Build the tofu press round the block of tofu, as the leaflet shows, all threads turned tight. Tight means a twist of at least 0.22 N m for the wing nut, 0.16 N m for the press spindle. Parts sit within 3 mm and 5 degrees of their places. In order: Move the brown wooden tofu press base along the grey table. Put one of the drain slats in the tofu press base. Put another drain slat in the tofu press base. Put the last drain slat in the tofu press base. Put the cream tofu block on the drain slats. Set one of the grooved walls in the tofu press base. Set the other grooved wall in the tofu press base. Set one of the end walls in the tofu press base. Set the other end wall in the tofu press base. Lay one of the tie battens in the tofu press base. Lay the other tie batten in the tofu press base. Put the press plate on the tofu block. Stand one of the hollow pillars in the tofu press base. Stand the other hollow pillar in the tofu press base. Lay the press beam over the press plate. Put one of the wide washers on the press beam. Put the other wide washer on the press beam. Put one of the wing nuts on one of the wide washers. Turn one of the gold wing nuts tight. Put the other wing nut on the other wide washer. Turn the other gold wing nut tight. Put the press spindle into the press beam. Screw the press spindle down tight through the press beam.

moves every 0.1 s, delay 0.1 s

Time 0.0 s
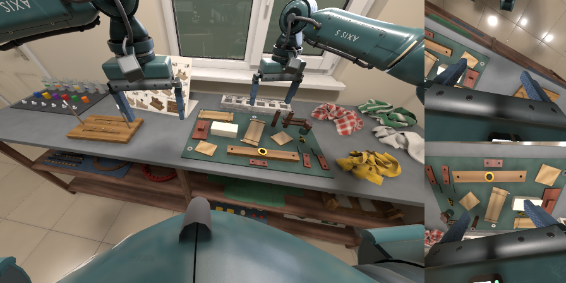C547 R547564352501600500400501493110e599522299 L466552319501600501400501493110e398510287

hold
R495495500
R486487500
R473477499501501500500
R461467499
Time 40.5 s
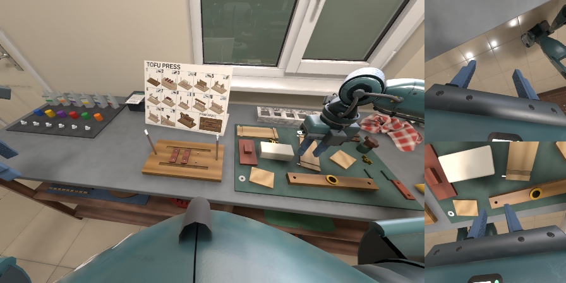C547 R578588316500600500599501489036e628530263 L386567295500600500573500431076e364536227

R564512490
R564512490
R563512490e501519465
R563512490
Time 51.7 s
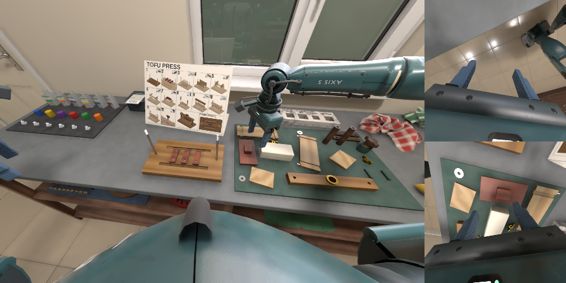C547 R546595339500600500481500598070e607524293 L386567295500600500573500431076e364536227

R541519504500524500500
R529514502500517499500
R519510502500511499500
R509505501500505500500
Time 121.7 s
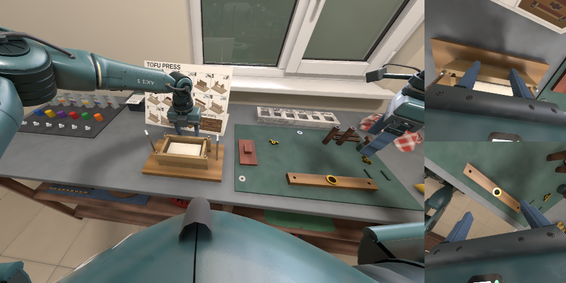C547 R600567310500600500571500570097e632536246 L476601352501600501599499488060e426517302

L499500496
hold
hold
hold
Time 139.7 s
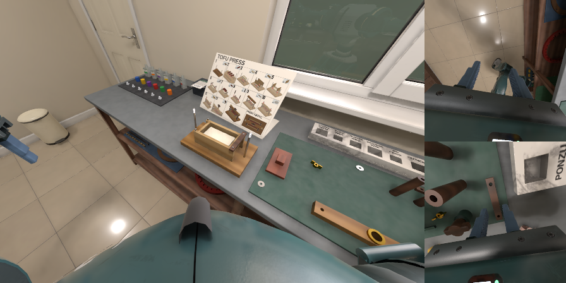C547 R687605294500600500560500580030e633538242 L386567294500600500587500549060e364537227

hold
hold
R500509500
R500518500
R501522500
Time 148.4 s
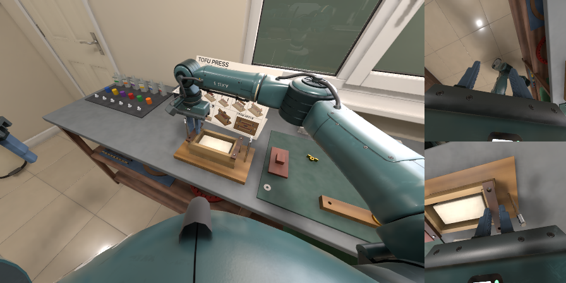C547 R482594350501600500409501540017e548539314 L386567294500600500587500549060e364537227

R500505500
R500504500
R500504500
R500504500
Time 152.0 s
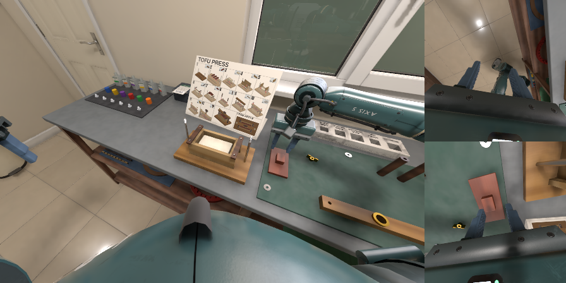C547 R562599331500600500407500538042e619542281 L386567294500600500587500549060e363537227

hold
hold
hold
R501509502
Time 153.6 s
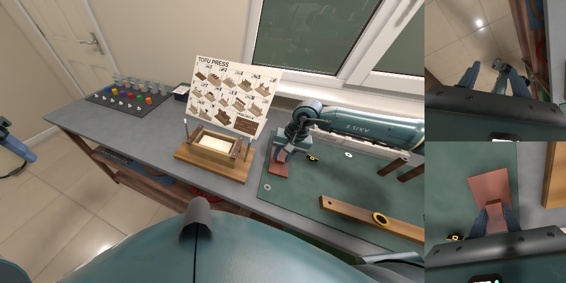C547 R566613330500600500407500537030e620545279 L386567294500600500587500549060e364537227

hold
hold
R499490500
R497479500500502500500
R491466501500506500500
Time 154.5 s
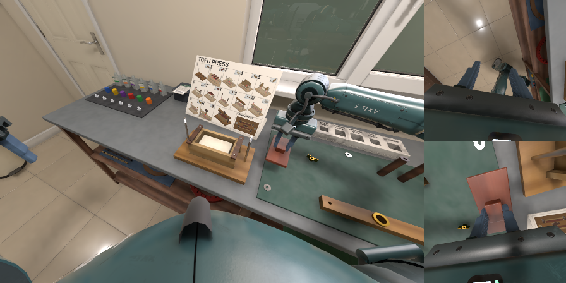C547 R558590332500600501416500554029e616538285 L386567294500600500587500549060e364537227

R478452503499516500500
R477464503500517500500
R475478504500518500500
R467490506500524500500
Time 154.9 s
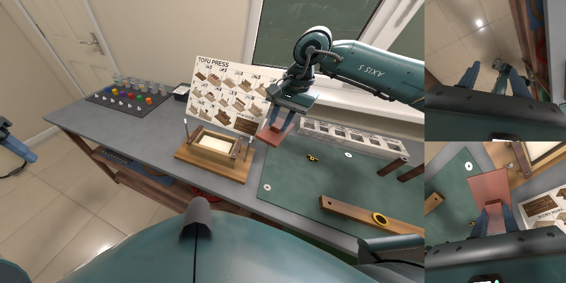C547 R548571333501600500432500574029e608531293 L386567295500600500587500549060e364537227

R459498507500530500500
R453500508500534500500
R451500508500536500500
R453501508501535501500
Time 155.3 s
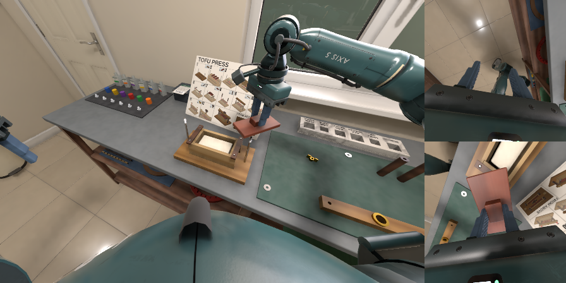C547 R532570336501600499467501594029e597530302 L386567294500600500587500549060e364537227

R455503507501533501500e463493516
R462511506500528500500
R469520505500523500500
R474530504500520500500
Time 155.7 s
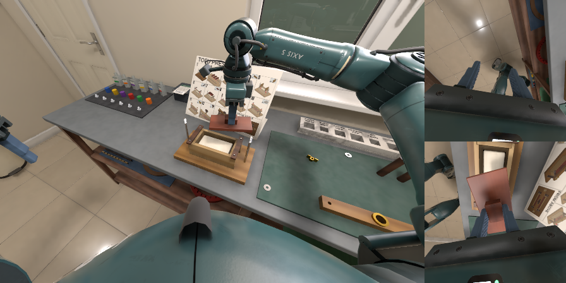C547 R513572339501600500515500599029e581528309 L386567295500600500587500549060e364537227

R478534504500516500500
R485529503501511500500
R492520502501506501500
R497510500
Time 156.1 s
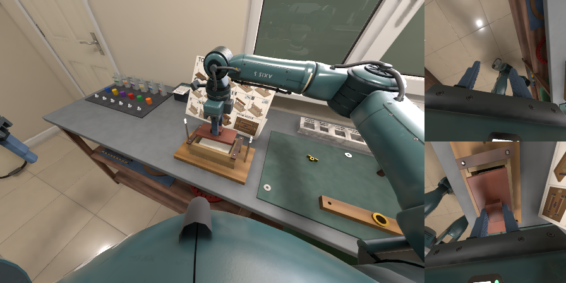C547 R503585341501600500539500592029e572533312 L386567294500600500587500549060e364537226

R499503500500501500500
hold
hold
hold
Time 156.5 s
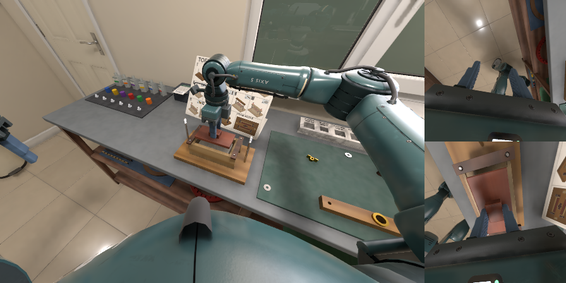C547 R502588341501600500541500591029e571535312 L386567294500600500587500549060e364537227

R500501500
R500504500
R501506499
R501505499
R500505500
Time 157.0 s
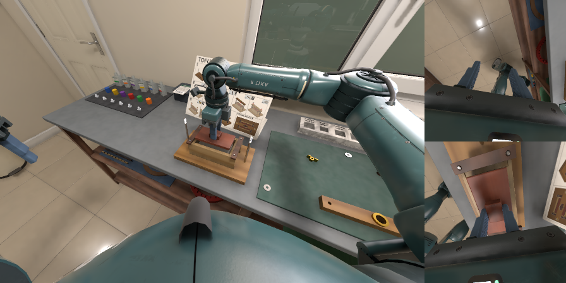C547 R502590341501600500541500591029e572536312 L386567294500600500587500549060e364537227

R500505500
R500505500
R501505500
R501505500
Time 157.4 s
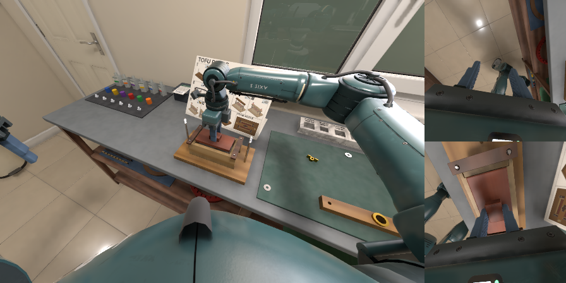C547 R502592341501600500541500591029e572537312 L386567294500600500587500549060e364537227

R500505500
R500505500
R500505500
R500505500
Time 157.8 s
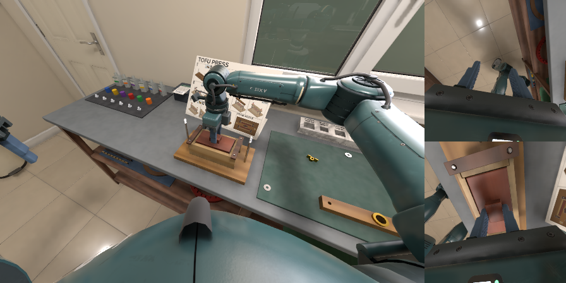C547 R502595341501600500541500591029e572538312 L386567294500600500587500549060e364537227

R500504500
R500503500
R500502500
hold
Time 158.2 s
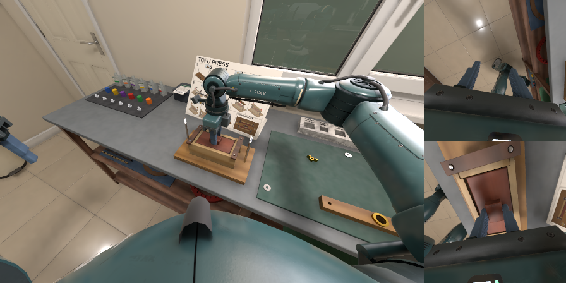C547 R502597341501600500541500591029e572539312 L386567294500600500587500549060e364537227

hold
R499500500
hold
R499499500
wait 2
R500500500500500500513
hold
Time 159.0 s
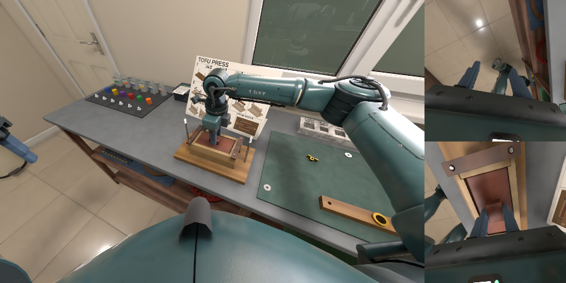C547 R502596341501600500541500591029e572539312 L386567294500600500587500549060e364537227

hold
hold
hold
hold
R501489500
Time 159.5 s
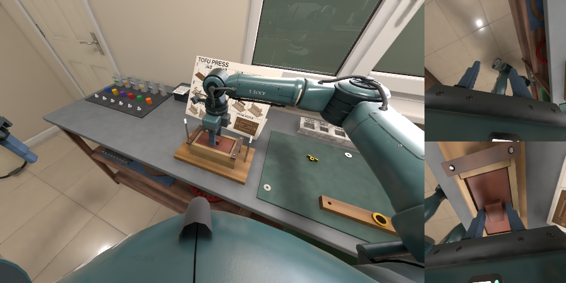C547 R502596341501600500541500591042e572539312 L386567294500600500587500549060e364537227

R503479499
R512475498500503500500
R523476497500507500492
R538475495500511500500
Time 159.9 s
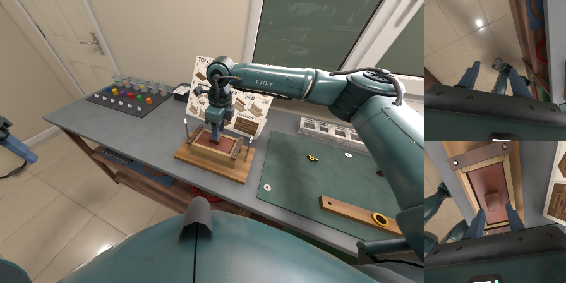C547 R507586340501600500546500589041e577534311 L386567294500600500587500549060e364537227

R549475492500514500500
R554477491499516500500
R557481492499517500500
R560491491500517500500
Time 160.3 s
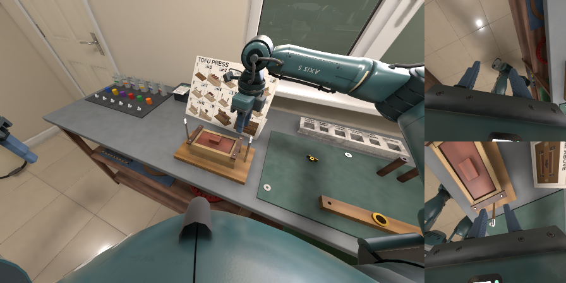C547 R528577337500600500563500578034e592531305 L386567294500600500587500549060e364537227

R561500491500517499500
R562505491500517499500e541502463
R562507491500518500500
R562507491500518500500
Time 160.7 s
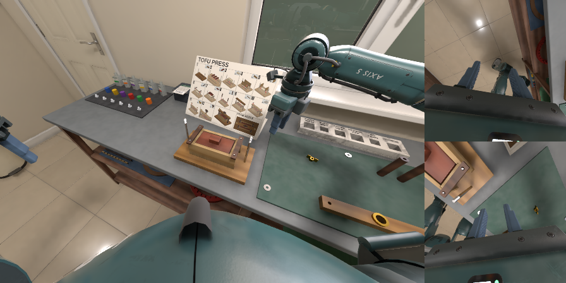C547 R555577333500600500581500558034e612532289 L386567294500600500587500549060e364537226

R561507491499518500500
R561507491499518500500
R561507491500517499500
R562507491500517499500
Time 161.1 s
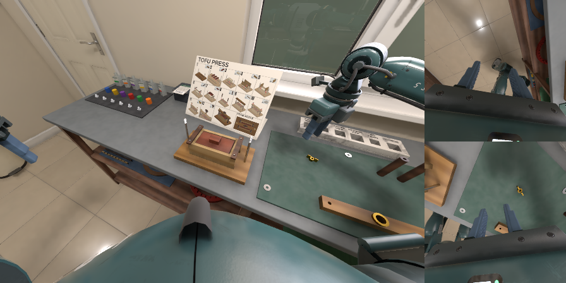C547 R582580329500600500594500534034e625535270 L386567294500600500587500549060e364537227

R561507491500518500500
R562507491500518500500
R562507491500517499500
R561507491500517499500
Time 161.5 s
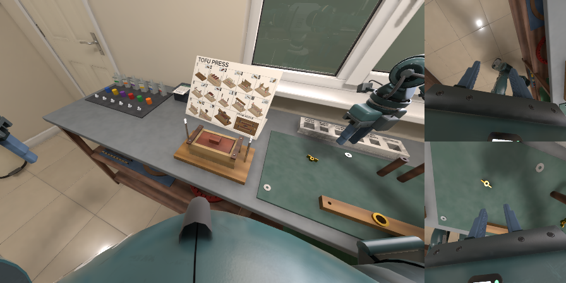C547 R610583325500600500600500507034e631537254 L386567294500600500587500549060e364537227

R561507491500518500500
R561507491500518500500
R560507491500517500500
R555506492500516499500
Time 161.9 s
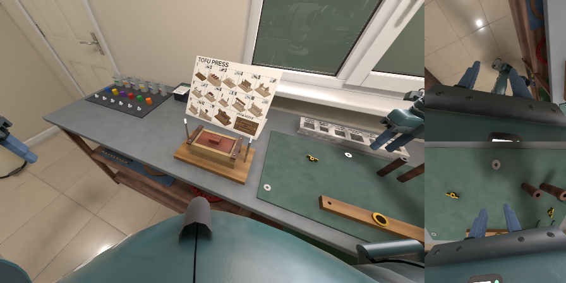C547 R640587320499600500597501477034e633537245 L386567294500600500587500549060e364537227

R549505493500514499500
R537504495500510500500
R522503497500506500500
R511501499500504499500
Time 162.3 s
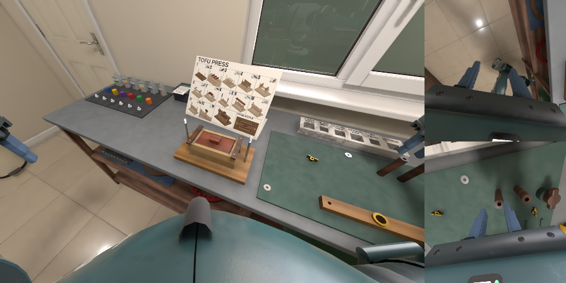C547 R656589317499600499592501462034e632537246 L386567294500600500587500549060e363537227

hold
hold
hold
R499509500
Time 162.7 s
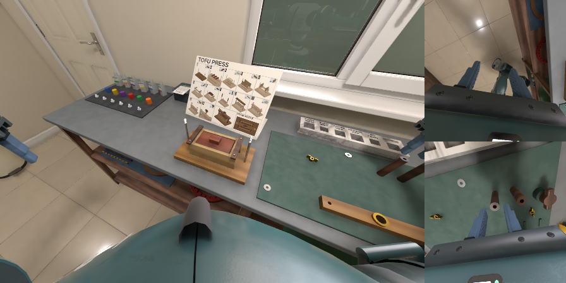C547 R658589317500600500591500459034e632537246 L386567294500600500587500549060e364537227

R498518499
R498522499
R499521500501501500500
R500518501
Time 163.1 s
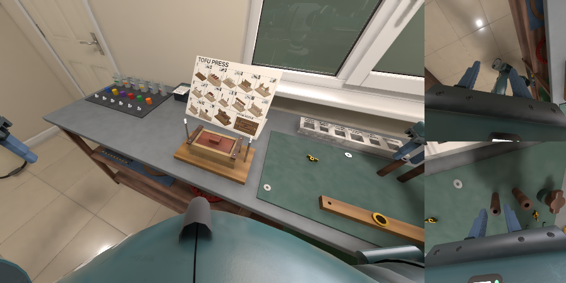C547 R657596317500600500591500459034e632538246 L386567294500600500587500549060e364537227

R500513500
R500507500
R500502500
hold
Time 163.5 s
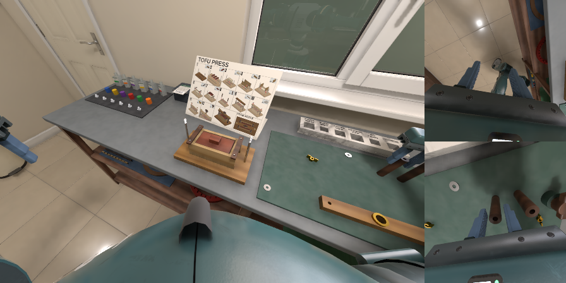C547 R657601317500600500591500459034e632538246 L386567294500600500587500549060e364537227

R500499500500500500466
hold
R500500500
hold
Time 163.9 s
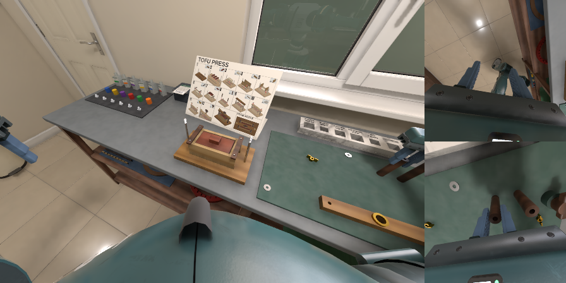C547 R657601317500600500591500459022e632538246 L386567294500600500587500549060e364537227

hold
hold
R500490500
R500480500
R499474500
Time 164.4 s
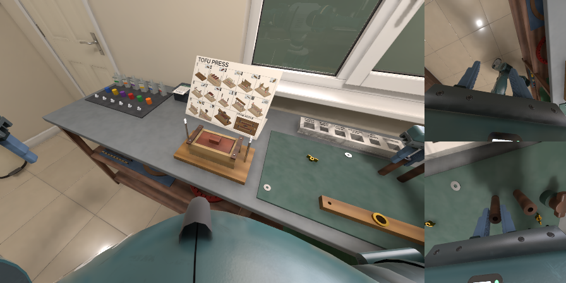C547 R657598317500600500591500459021e632538246 L386567294500600500587500549060e363537227

R499472500
R496472501500499500500
R489475502500497500500
R474480505500494500500
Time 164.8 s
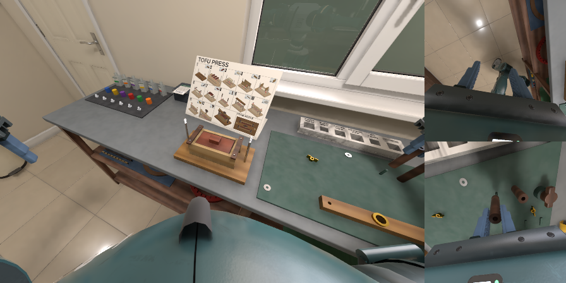C547 R656586317500600500592500460021e632537245 L386567294500600500587500549060e363537227

R459485508499492500500
R447486510499490500500
R440486512500487501500
R437486512500487501500
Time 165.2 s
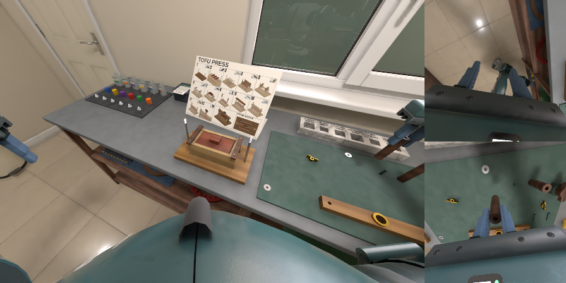C547 R637579321501600500596499473021e632537246 L386567294500600500587500549060e364537227

R436486513500487501500
R437487513500487500500
R437488513500487500500e492496531 Le501500500
R436488512499487501500
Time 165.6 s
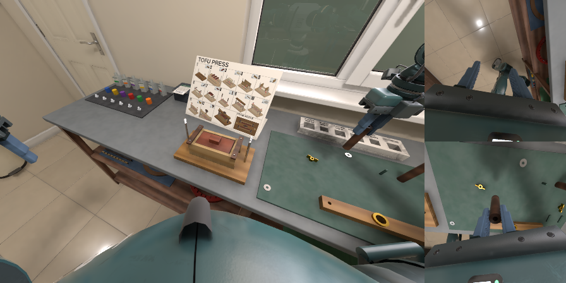C547 R605572327501600500600499495021e630536258 L386567294500600500587500549060e363537227

R437487512500487501500
R437489513500487501500
R436490513500487500500
R436490513500487500500e473491542
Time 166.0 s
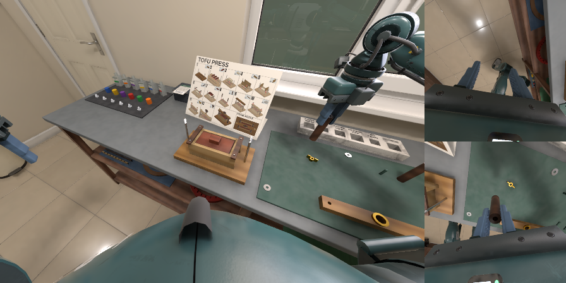C547 R581568332500600500599500513021e625535272 L386567294500600500587500549060e363537227

R436490512500487501500e469489541
R437491512500487501500e466486538
R437493513500487501500e461481536
R436493513500487500500e457479533
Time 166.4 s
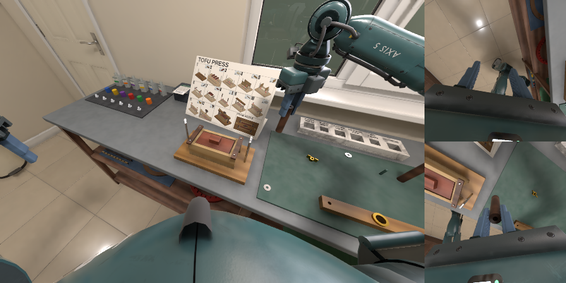C547 R552564338500600500595500533021e611530290 L386567295500600500587500549060e363537227

R436493512500487500500e452482531
R436494513500487501500
R436495513501487501500
R436495512501487501500
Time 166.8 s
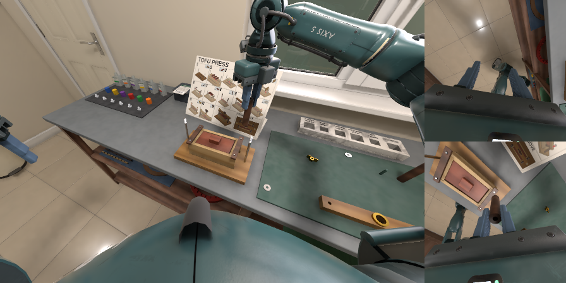C547 R520560344500600499585500553021e583522307 L386567294500600500587500549060e363537227

R436495512500487501500
R437496513500487500500
R438497513501487500500
R440498512501487501500
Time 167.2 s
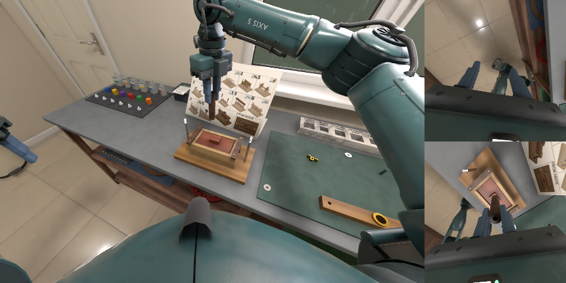C547 R495559349501600499574500567021e562520312 L386567294500600500587500549060e363537227

R448500511501489501500
R462504508501492500500
R477508505501495500500
R490506504
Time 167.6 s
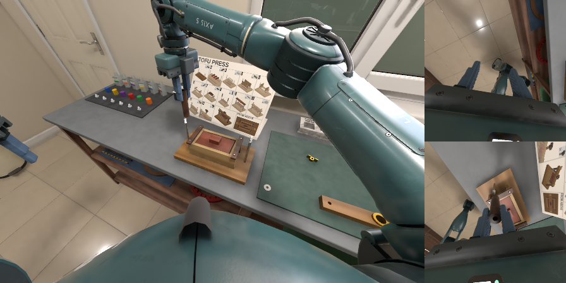C547 R475559353501600500564500577021e536519309 L386567294500600500587500549060e364537227

R498502502
hold
hold
R501502501
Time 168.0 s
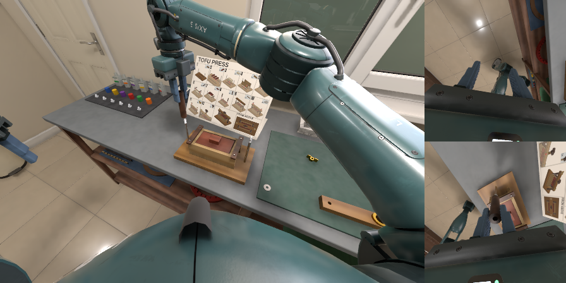C547 R473561353500600500563500578021e532520308 L386567294500600500587500549060e364537227

R501504502
R501505502
R500505501
R500505501
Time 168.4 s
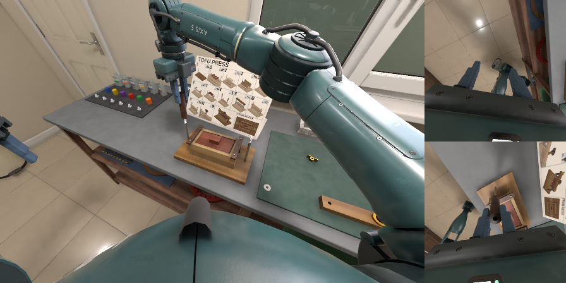C547 R473562354500600500563500578021e532521309 L386567294500600500587500549060e364537227

R500505500
R500505500
R500505500
R500505500
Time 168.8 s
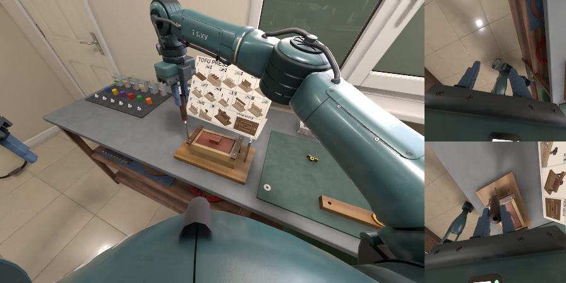C547 R473565354500600500563500578021e532522309 L386567294500600500587500549060e364537227

R500506500
R500506500
R500505500
R500505500
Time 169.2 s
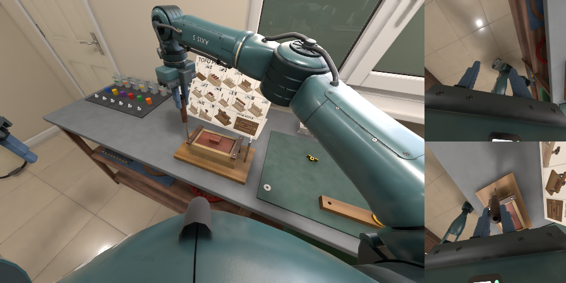C547 R473567354500600500563500578021e533524309 L386567294500600500587500549060e364537227

R500506500
R500505500
R500505500
R500504500
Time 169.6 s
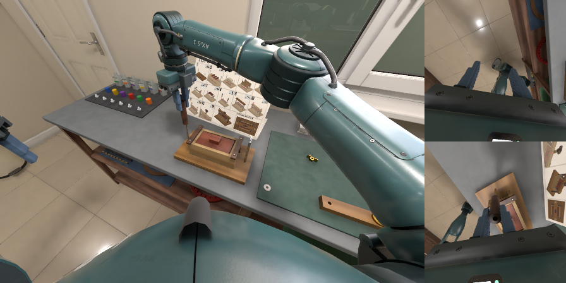C547 R473569354500600500563500578021e534525310 L386567294500600500587500549060e364537227

hold
hold
hold
R501510500
R501519500
